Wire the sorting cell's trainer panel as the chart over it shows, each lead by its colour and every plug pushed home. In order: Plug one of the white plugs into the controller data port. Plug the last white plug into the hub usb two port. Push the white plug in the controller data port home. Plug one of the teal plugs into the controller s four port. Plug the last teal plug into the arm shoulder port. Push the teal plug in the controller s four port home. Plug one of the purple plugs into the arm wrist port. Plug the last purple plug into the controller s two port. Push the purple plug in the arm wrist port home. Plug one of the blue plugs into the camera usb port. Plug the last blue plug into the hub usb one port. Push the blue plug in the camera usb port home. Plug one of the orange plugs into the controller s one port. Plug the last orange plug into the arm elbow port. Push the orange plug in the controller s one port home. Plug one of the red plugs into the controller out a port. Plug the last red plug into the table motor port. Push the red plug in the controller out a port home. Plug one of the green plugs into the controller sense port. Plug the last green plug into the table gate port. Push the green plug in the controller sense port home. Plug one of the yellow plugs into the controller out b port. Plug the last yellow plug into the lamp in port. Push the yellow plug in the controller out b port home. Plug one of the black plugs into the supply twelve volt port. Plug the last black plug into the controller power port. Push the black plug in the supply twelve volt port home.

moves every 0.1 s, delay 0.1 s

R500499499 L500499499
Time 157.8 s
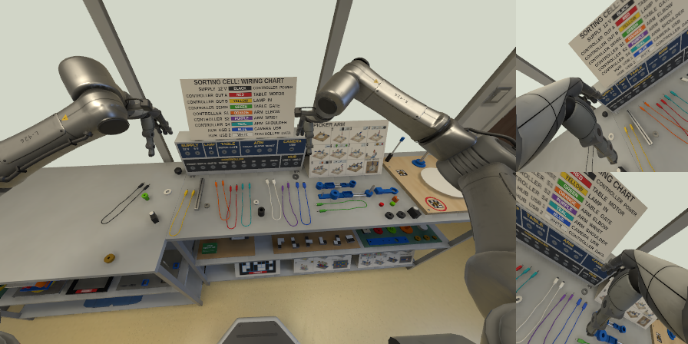C544 R540591385500600500497500600104t509490633i525612635m507613635r489613631e614560316 L418579369500600500503500400104t509510633i525388635m507387635r489387631e357563288

Li499500500m500502500
Li497500500m499521498r499511501
Li494500500m498547484r499545493
R501499498 L501499498i493500500m500558458r500563468
Lm501541454r501553444
Li497500500m502517467r502524450
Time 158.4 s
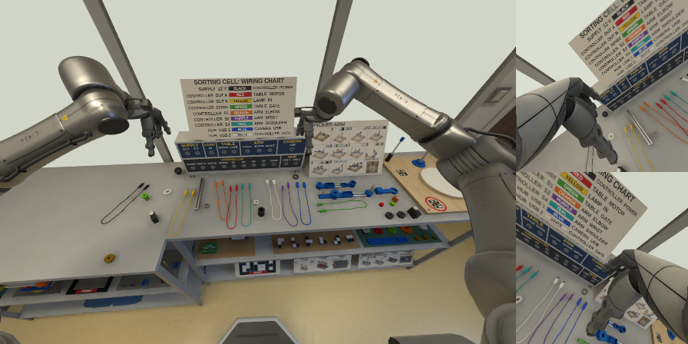C544 R540591385500600500497500600104t509490633i525612635m507613635r489613631e614560316 L418579369500600500503500400078t509510633i518387634m505445606r487444612e358563288

Lr501505473
Lm500501493r500500492
Lm500500495r500500497
Ri499500500m500498500
Ri497500500m499479498r500489501 Lm500500499
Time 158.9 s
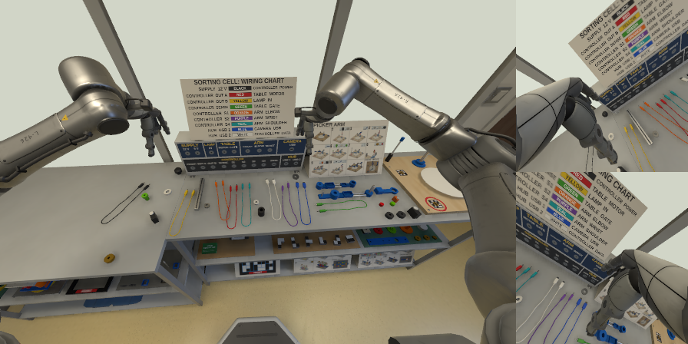C544 R540591385500600500497500600104t509490633i525612635m507613635r489613631e614560315 L418579369500600500503500400074t509510633i516388634m506453581r489457572e357563288

Ri494500500m498453484r499455493
Ri493500499m500442458r499437468
Rm501459454r500447443
Rm502483467r501476450
Rr501495477
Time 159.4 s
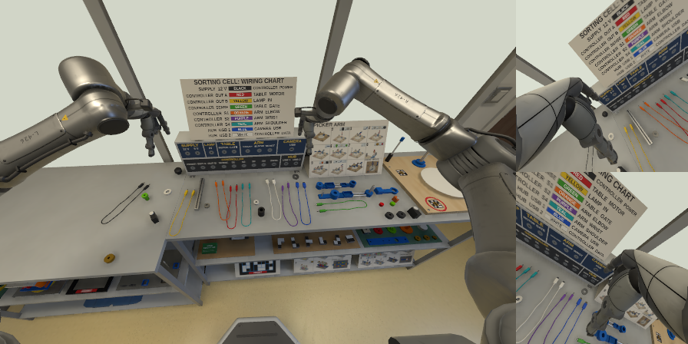C544 R540591385500600500497500600074t509490633i517612634m506549591r488544587e614560315 L418579369500600500503500400074t509510633i516388634m506453580r489457571e357563288

Rm500499493r501499493
Rr500500497
Rm500500497
Rr500501498
hold
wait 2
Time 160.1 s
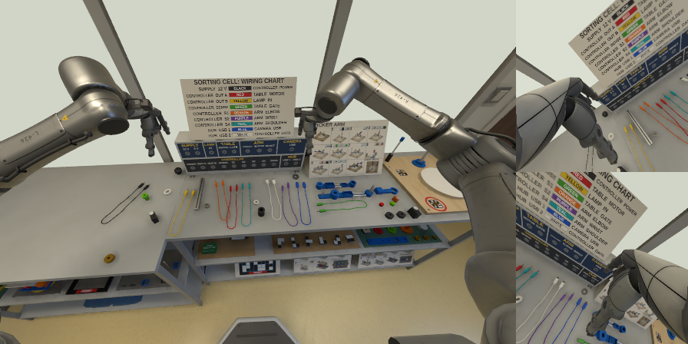C544 R540591385500600500497500600074t509490633i517612634m507547581r489544571e614560315 L418579369500600500503500400074t509510633i516388634m506453580r489457571e357563288

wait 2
B499497501
B494486503
B487472506
B481460509
B479455510
B480456509
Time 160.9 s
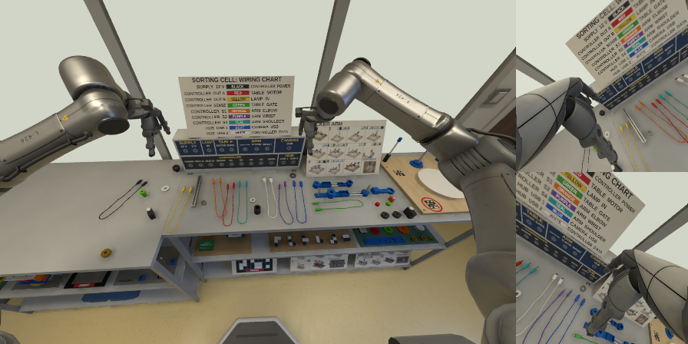C544 R541591384501600500497501600074t509490633i517612634m507547581r489544571e617560314 L420580369501600500503500400074t509510633i516388634m506453580r489457571e360562287

B485465507
B491480504
hold
hold
hold
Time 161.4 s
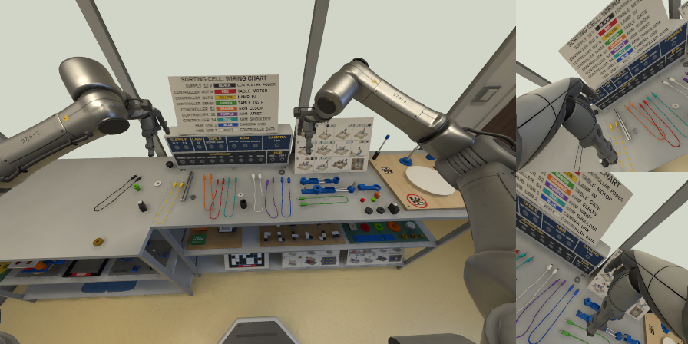C544 R539591385500600500497500600074t509490633i517612634m507547581r489544571e612560316 L418580370500600500503500400074t509510633i516388634m506453580r489457571e356563288

hold
hold
hold
hold
hold
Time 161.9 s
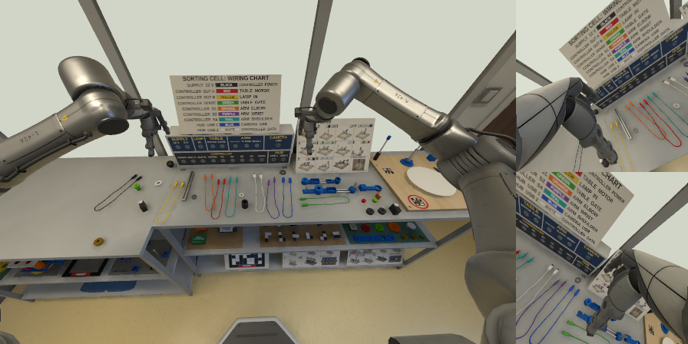C544 R540591385500600500497500600074t509490633i517612634m507547581r489544571e614560316 L418579369500600500503500400074t509510633i516388634m506453580r489457571e357563288

hold
hold
hold
hold
R500500499500500501500
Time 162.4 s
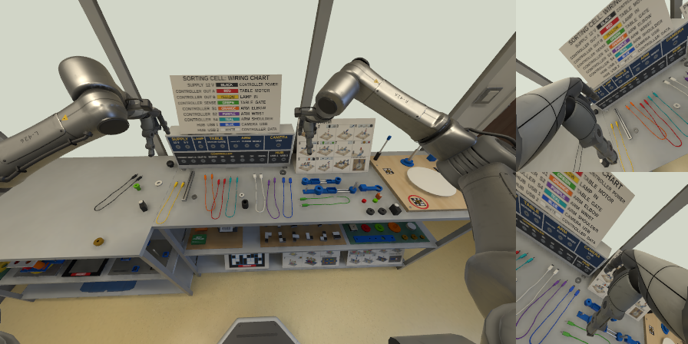C544 R540591385500600500497500600074t509490633i517612634m507547581r489544571e614560315 L418579369500600500503500400074t509510633i516388634m506453580r489457571e358563288

R496501498500500503500
R491503497500500506500e501503499
R487504495499500509500e501503499
R482505493498500513500e502505498
R476506490498500517500e502509497
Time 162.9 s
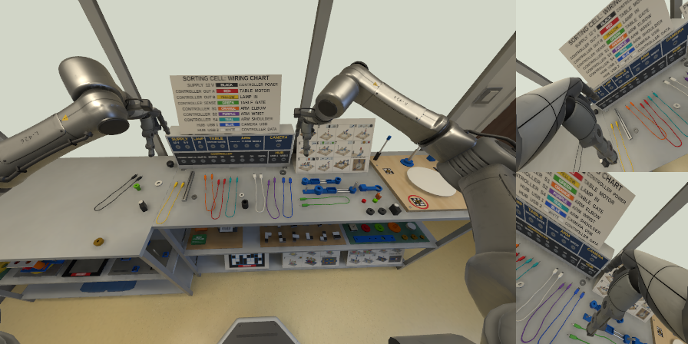C544 R535592384490600499497501600074t509490633i517612634m507547581r489544571e615561315 L418579369500600500503500400074t509510633i516388634m506453580r489457571e358563288

R472505488497500522500e504508495
R468504486495502526500e507509493
R466501484493503530500e506510493
R465497482490505533500e507511492
R466491481487506537500e507513491
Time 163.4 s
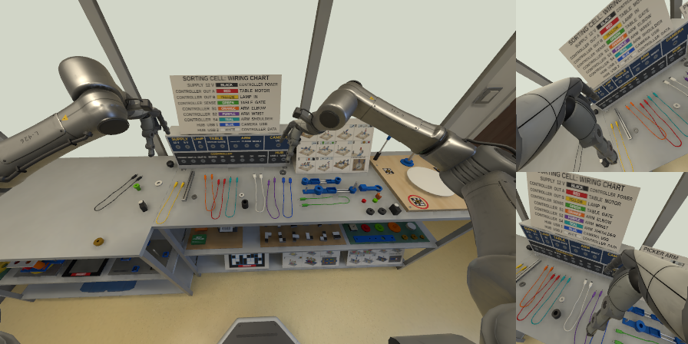C544 R517594377449586492498508600074t509490633i517612634m507547581r489544571e618565311 L418579369500600500503500400074t509510633i516388634m506453580r489457571e357563288

R468485482485508540500e507515490
R473479485482511543500e509515488
R480473488478513546500e509515487
R489469494474515549500e509517486
R500464502471517552500e510517485
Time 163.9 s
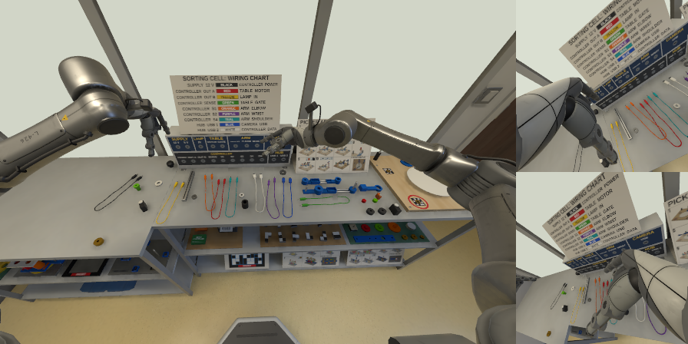C544 R502584370407534487500535594074t509490633i517612634m507547581r489544571e622570307 L418580369500600500503500400074t509510633i516388634m506453580r489457571e357563288

R512455510466519556500e509515486
R524445517460520560500
R534441522455518563500
R540447525453515563500
R545461528452514562500
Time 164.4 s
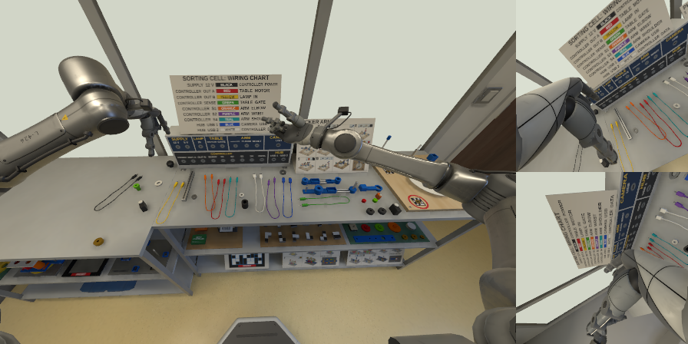C544 R510556378422444528468574560074t509490633i517612634m507547581r489544571e627573301 L418579369500600500503500400074t509510633i516388634m506453580r489457571e357563288

R549481530452515560500
R550501529451516557500
R547518525452517555500e500503499
R541528518453517553500e500500500
R534530512455517552500e498501502
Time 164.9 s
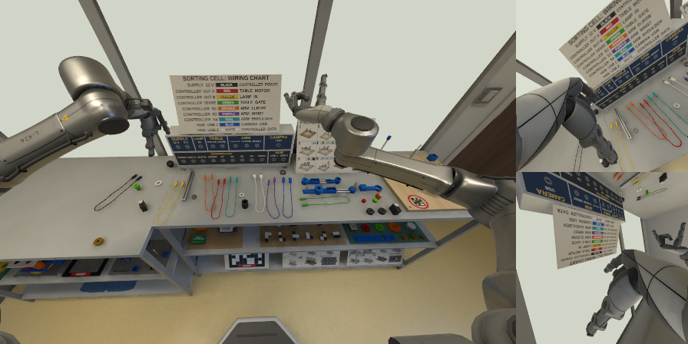C544 R537549396503457590411540522074t509490633i517612634m507547581r489544571e629573298 L418579369500600500503500400074t509510633i516388634m506453580r489457571e357563288

R525527506458517551500e496499505
R516523501461517549500e495497507
R508519495463516546500e494497508
R502517489465516542500e496495507
R498516484467515537500
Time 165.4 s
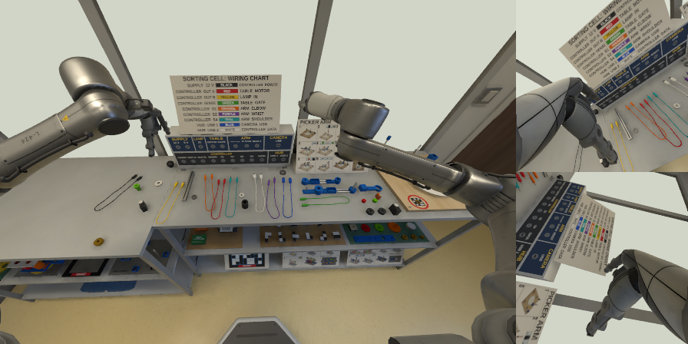C544 R550568398527553580416473546074t509490633i517612634m507547581r489544571e627572300 L418580369500600500503500400074t509510633i516388634m506453580r489457571e357563288

R496516481468515532500
R496520478469515526500e496498505
R498522475471516520500e498495504
R500523474473515514500
R502522474476514510500
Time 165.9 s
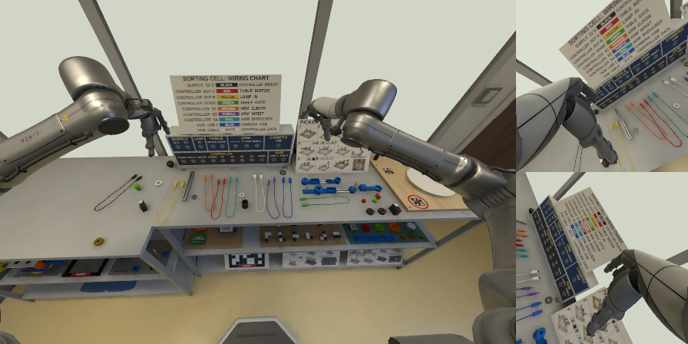C544 R548580387508592538446472579074t509490633i517612634m507547581r489544571e627571301 L418580369500600500503500400074t509510633i516388634m506453580r489457571e357563288

R503519476479512506500
R504516479483510504500
R503512483487507502500
R502508488491504501500
R501503493496502500500
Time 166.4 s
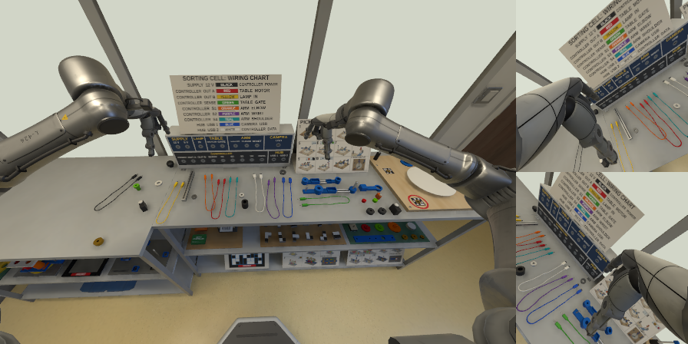C544 R549590375500600504466496594074t509490633i517612634m507547581r489544571e627570301 L418579369500600500503500400074t509510633i516388634m506453580r489457571e357562288

hold
hold
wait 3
R501498498
hold
hold
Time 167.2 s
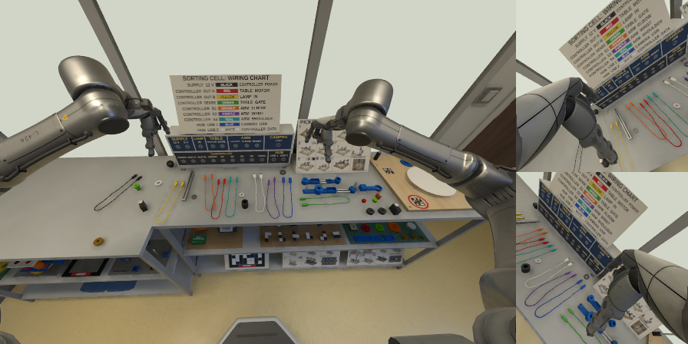C544 R549591373500600500468500595074t509490633i517612634m507547581r489544571e627570301 L418579369500600500503500400074t509510633i516388634m506453580r489457571e357562288

hold
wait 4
R499502499500501501500t501504501i500492502 L505503501501502501500t501496501i500506501
R497505500500503502500t501507501i499489502 L511508505502505503500t501493501i500510501
R494510501500505503500t502510500i500487501 L520515510504510505500t502490501i500511501
R493514503501506505500t502510500i500489500 L526520514506514506500t502490500i500510500
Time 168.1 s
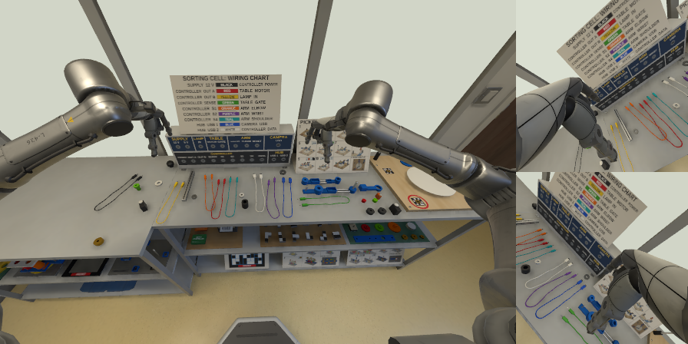C544 R548592373498600500471499596064t510495634i516603636m507547581r489544571e626572302 L421582371497600502498502400064t510505634i516396635m506453580r489457571e360565291

R491517503501507506500t502510500i500490500 L530524516507516507500t502491500i500510500
R491517503501508506500t502510500i500490500 L532525516507516507500t502491500i500511500
R490518502502508506500t502510500i500489500 L533526516507516508500t502490500i500511500
R490518502502508506500t502511500i500489500 L533527517507517508500t502490500i500511500
R490518502501508506500t502511500i500489500 L533527517507517507500t502491500i500511500
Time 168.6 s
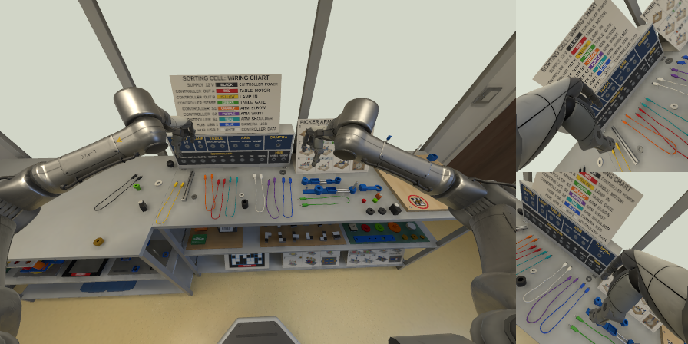C544 R544600375489599502483496598041t512510634i516588636m507547581r489544571e624580301 L435593380487598513472509404043t512491634i516411635m506453580r489457571e367573297

R490517503501508506500t502510500i500495500 L533527517508517507500t502491500i500511500
R490518503501508506500t501508500i500496500 L532527517508517507500t501492500i500511500
R490518503502508506500t499500500i500494499m500500499 L532527517508518508500t501492500i500505500
R491518503502508506500t500510498i501483496m500500497r500500498 L532526516507517508500t501492500i500504500
R490518503501508506500t500499500i499500500m500499500r501500500 L532526516507517507500t500499499i500505499
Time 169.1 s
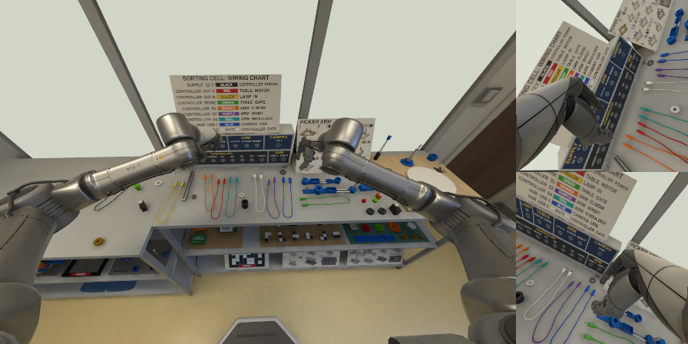C544 R538610377479598506497493600023t514523634i517577636m507547580r489544571e619592300 L451607390480593530443514419021t514477634i517427636m507453580r489457571e377582304

R490518502501508506500t500501500i500503501m500500501r500500501 L532527517508517507500t501489497i502515496m500500498r500500498
R490518502501508506500i499509502 L531527518508518507500t500499500i499500500m501500500r500500501
R489518502502508506500 L531527517508518507500t500498501i499496501m500500501r500500501e522507512
R489518503502508506500 L531526517507517507500t499503501i499495501m500500501
R490518503501508506500 L531526517507517508500t501490498i502510497m500500498r500500498
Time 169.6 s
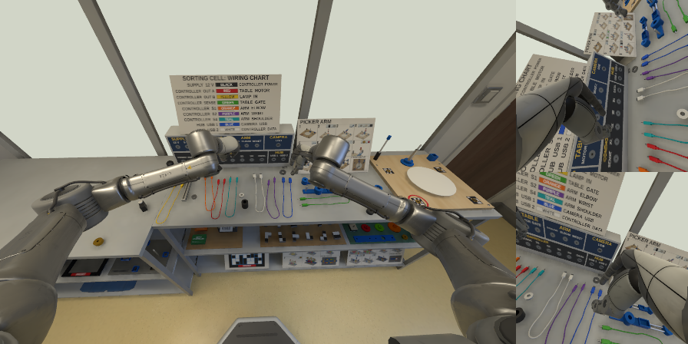C544 R532620380470595512513492599021t514524634i516576636m507547580r489544572e612603297 L468621400480586547420513442013t515471634i517431635m507453580r489457571e387588310

R490518503501508506500 L531526517508517508500t500499500i500498500m500500499r501500500
R490518503501508506500e485518495 L531526517508517507500m500500501
R489518502502508506500e485518494 L530527517507517507500m500500501r500500501
R490518502502508506500 L528527517507516507500
R490517502501508506500 L525529515506515506500
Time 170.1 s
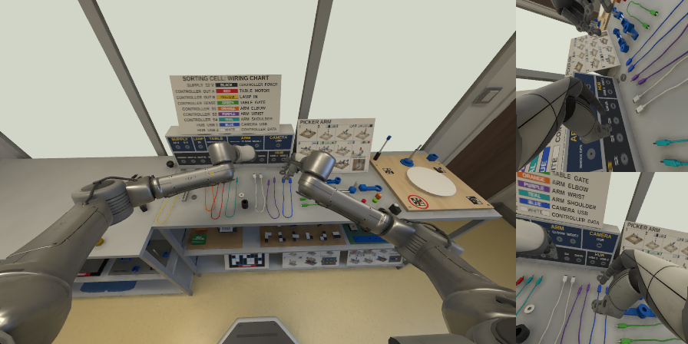C544 R527629382462591518528492596021t514524634i516577636m507547580r489544572e605613294 L485636410484576563405505470013t515470634i517429635m507453580r490457571e401590316

R490516502501508505500 L518532510504511504500
R491515502501507505500 L511535506503507502500
R491514501501507505500 L505538502502504501500
R492512501501506504500 L501536500
R494508501501504503500 L499528499
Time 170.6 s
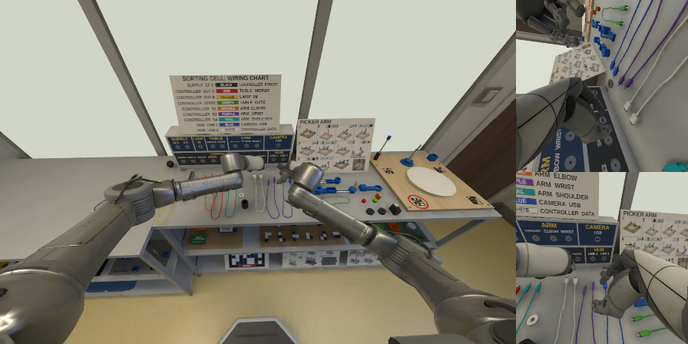C544 R521639384456586526542494591021t514524634i516577636m507547580r489544572e595624290 L494655416491571570401500488013t515470634i517429635m507453580r489457571e415597317

R496506501501503502500 L499518498
L499508499
hold
hold
L500499498
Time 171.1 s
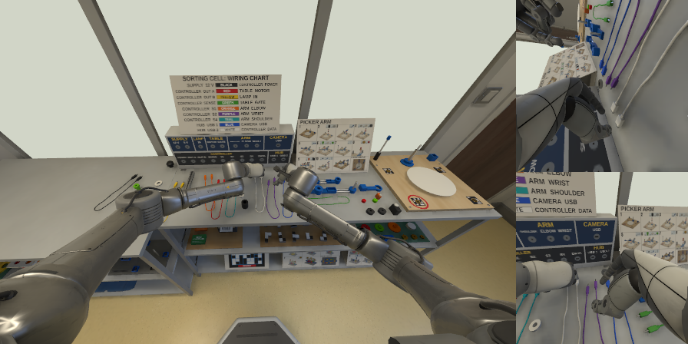C544 R520641385454584528545495589021t514524634i516577636m507547580r489544572e593625289 L494662416491571570401500487013t515470634i517429635m507453580r489457571e417601316

L500500499
R500499499 L499503501500499500500
L497508503
L496513504500499500500
L496515505500499500500
L498514503
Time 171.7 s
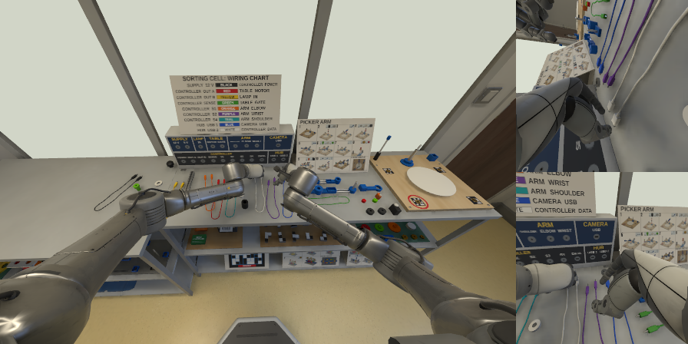C544 R520641385455584528545495589021t514524634i516577636m507547580r489544572e593625289 L493666417490571570401500486013t515470634i517429635m507453580r489457571e420602316

L499512501
L500510500
L499507499
hold
hold
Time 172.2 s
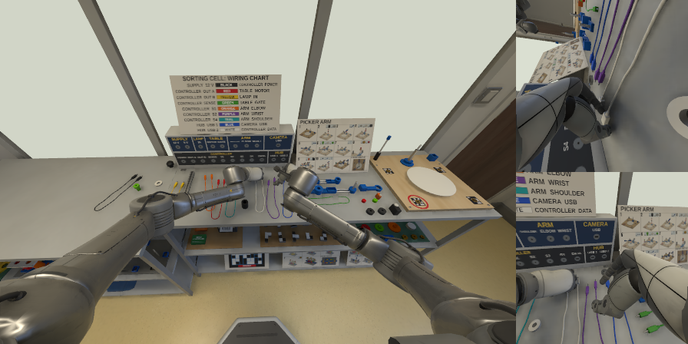C544 R520641385455584528545495589021t514524634i516577636m507547580r489544572e593625289 L492672419490571570401500486013t515470634i516429635m507453580r489457571e424605315

hold
Lt500498500
Lt501495500i500504500
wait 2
Lt501495500i501505500
hold
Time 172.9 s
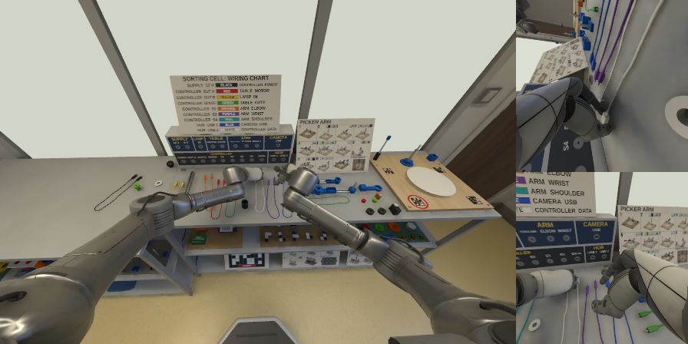C544 R520641385455584528545495589021t514524634i516577636m507547580r489544572e593625289 L492672419490571570401500486010t516468634i516430635m507453580r489457571e424605315

Lt501495500i501505500
Lt501494500i501506500
Lt501494500i501507500
L499502499t501493499i501508499
Lt501491497i501509497
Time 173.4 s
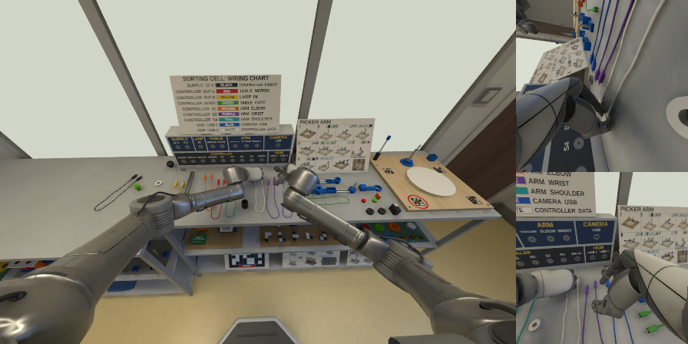C544 R520641385455584528545495589021t514524634i516577636m507547580r489544572e593625289 L492671419490570570401500486004t516464635i517434637m507453580r489457571e424605315

Lt502479492i504521492m500500497r500500497
Lt504467486i506531485
Lt504465484i507534483m500500496r500500497
Lt504466484m500500497r500500497
Lt504466484i507534483m500500497r500500497
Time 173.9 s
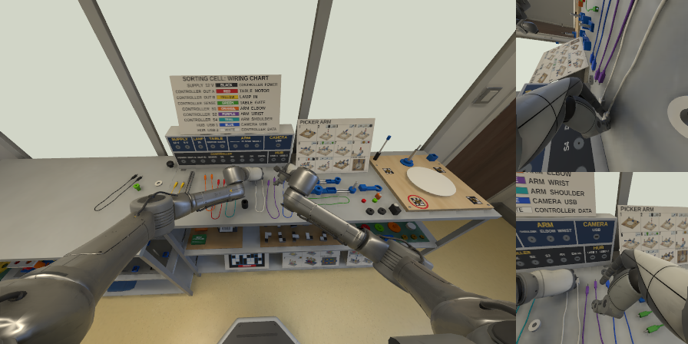C544 R520641385454584528545495589021t514524634i516577636m507547580r489544572e593625289 L492671419490570570401500486001t517462634i517436636m507453576r489457568e424605315

Lt504466484m500500497r500500497
Lt504466485m500500497r500499497
Lt504466485m500500497r500499497
L499501498t504466484m500500497r500499497
L499496498t504466484m500500497
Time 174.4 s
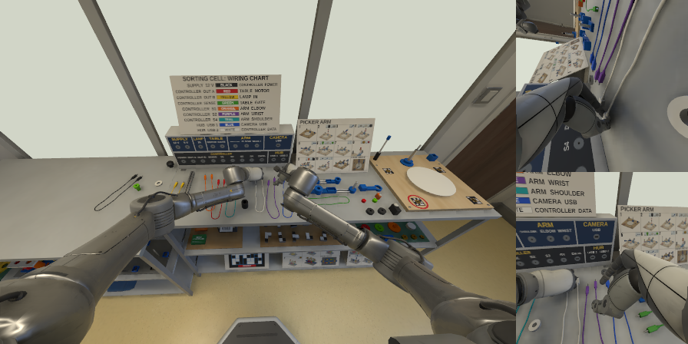C544 R520641385455584528545495589021t514524634i516577636m507547580r489544572e593625289 L492671419490570570401500486001t517461634i517436636m507452571r489456563e424605315

L499488498t504466484m500500497r500499498
L500474498t503469486i506531485m500499497
L500463498t502477491i504524490r500499498
L501456498t501482494i503519493r500499499
L501455498t502479492i504523491r500499499
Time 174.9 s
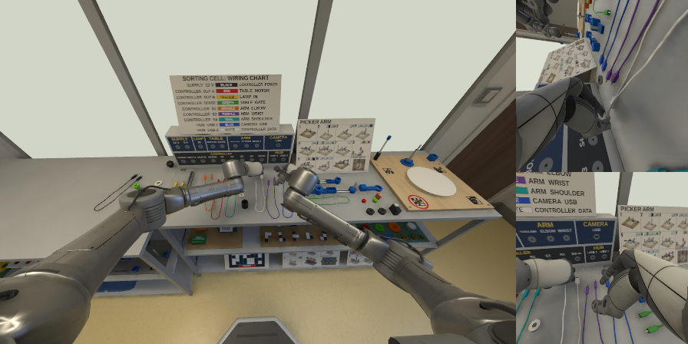C544 R520641385454584528545495589021t514524634i516577636m507547580r489544572e593625289 L492660419490571570401500486002t517462634i517436636m507451568r489454560e419600317

L501454499t501482494i503519493
L501455499t502478492i504522491
L501455498t503475490i505526489
L502456494501499500500t503471488i506529487
L504460485502497501500t503475490i505525489
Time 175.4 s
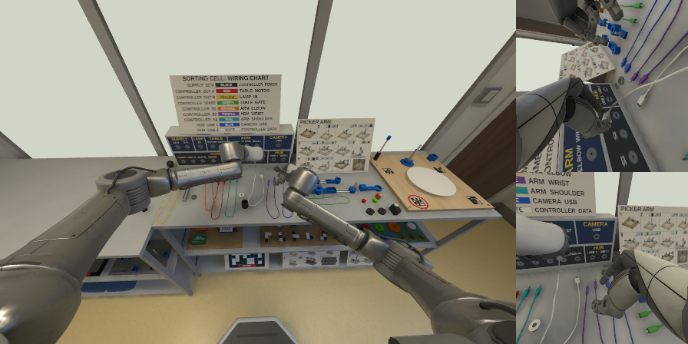C544 R520641385454584528545495589021t514524634i516577636m507547580r489544572e593625289 L493637418490570570401500486002t516462635i517436636m507451567r489453560e411587321

L505465474504495503500t503472488i506528487
L507470463506492504500t503469486i506531485e492504496
R499500499 L507471459507490505500t504466484i507534483e497508496
R499503500500501501500 L507468466508489505500t504466484r500500501e505504500
R498506500501502502500 L506461478509489506500t504466484
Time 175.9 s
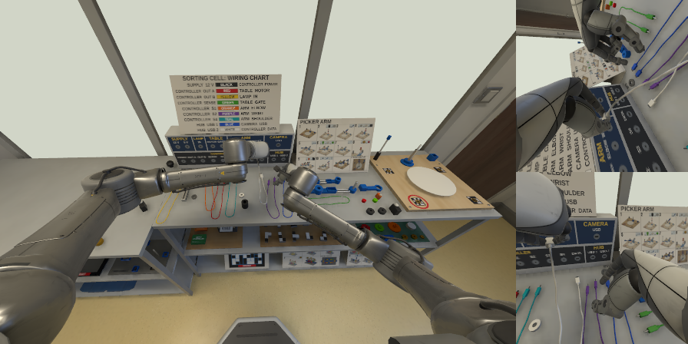C544 R520641385454584528545495589021t514524634i516577636m507547580r489544572e593625289 L495620403477563574404496473002t517461634i517436636m507451567r489453560e405585320

R498509500501503503500 L504454493509488506500t504466485
R497511501501503504500 L503448504509488506500t504466485
R496513501500504504500e493507496 L502445510508488506500t504466484
R496513501500504504500 L502445511508489506500t504466484
R496512501501504504500 L501444512509489506500t504466484e523469514
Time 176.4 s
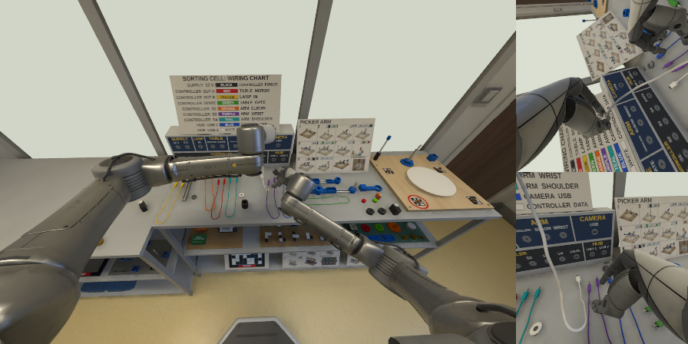C544 R518647386451581531550497586021t514524634i516577636m507547580r489544572e590628286 L496594403456548576412493454002t517462634i517436636m507451567r489453560e413578325

R496512501501503504500 L501444511509489505500t504466484e525468513
R496512502501503504500 L501444511509488505500t504466484e526469511
R496510504501503503500 L502445511509489506500t504466484e527470509
R496504511501503503500 L502446513509489506500t504466484e529468508
R496496519501502502500 L502447515509489506500t504466484
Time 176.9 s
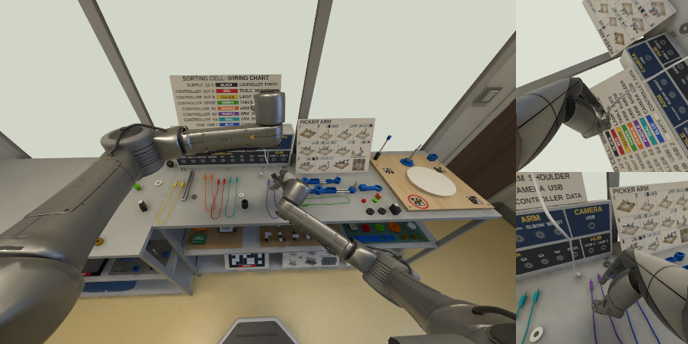C544 R516653388448578535555499583021t514524634i516577636m507547580r489544572e586632283 L496566409438531572423493437002t517462634i517436636m507451567r489453560e425562331

R496489527 L502447517509488506500t504466484
R496483533 L504447518509489506500t504466484
R496481535500501500500e488482532 L504450518509490505500t504466484
R497481532e489481530 L503453517509490505500t504466484
R497485524 L501464512507492504500t504466484
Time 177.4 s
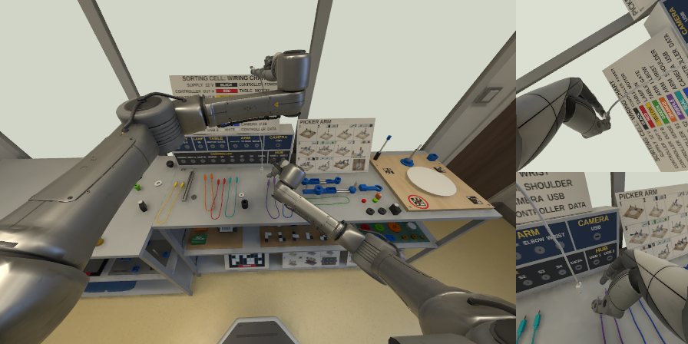C544 R514647404447577536557500582021t514524634i516577636m507547580r489544572e580627294 L497539419422515561438497421002t517462634i517436636m507451567r489453560e442545333

R498489516 L500475507505495503500t504466484
R498495507 L499488503t504466484
Lt502473489i505528488r500500499
L499499498t501481493i503520492m500500499r500499499
L499499498t501484495i503518494
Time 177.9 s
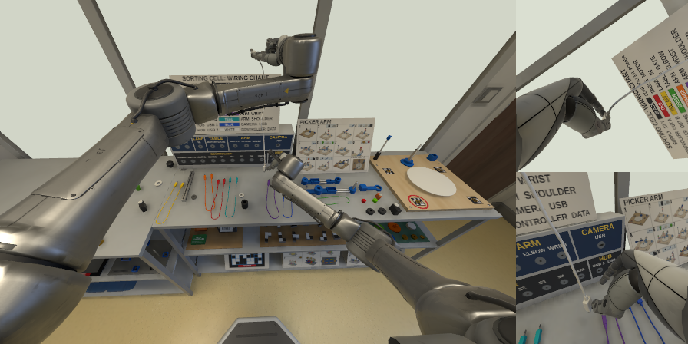C544 R514643410447577536557500582021t514524634i516577636m507547580r489544572e578623300 L498530422418509556444500417002t516462634i517436636m507451567r489453560e450539332

Lt501484495
Lt501483494m500500501r500501500
L498499498t501482494
R498498499 Lt501482494i502517493
Lt501482494
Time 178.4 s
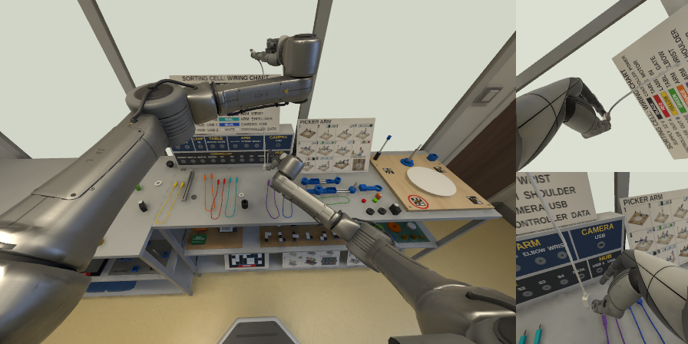C544 R514643410447577536557500582021t514524634i516577636m507547580r489544572e577623300 L498530422418509556443500418003t516463635i517436636m507451568r489454560e450539332

Lt501482494
Lt501482494i503517494
Lt501483494
Lt501483494
Lt501483494
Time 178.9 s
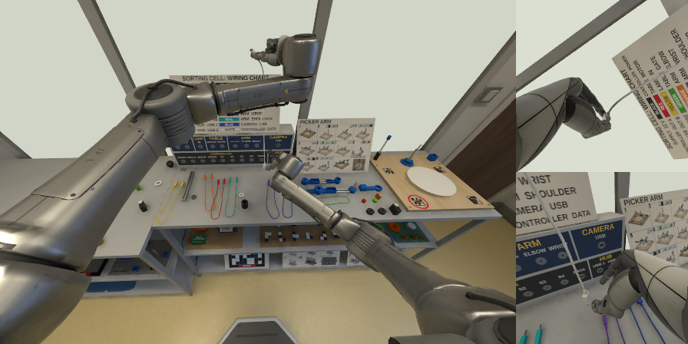C544 R514643410447577537557500582021t514524634i516577636m507547580r489544572e577623300 L497530422418509556443500418003t516462635i517436636m507451568r489454560e450539332

Lt501483495
Lt501483495
Lt501483495
Lt502483494
Lt502483494
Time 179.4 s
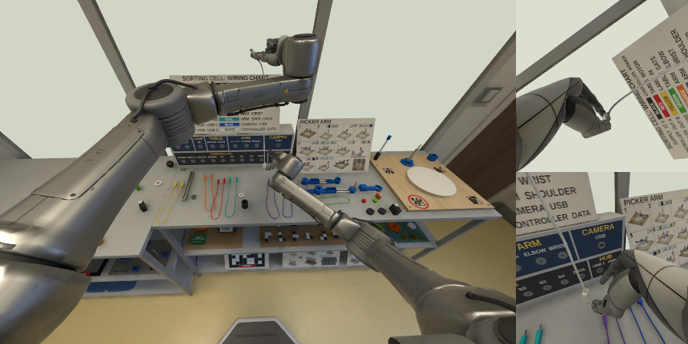C544 R514643410447577537557500582021t514524634i516577636m507547580r489544572e577623300 L497530422418509556443500418003t516462635i517436636m507451568r489454560e450539332

Lt502483494
Lt502483494
Lt502483495
Lt502483495
Lt502483495
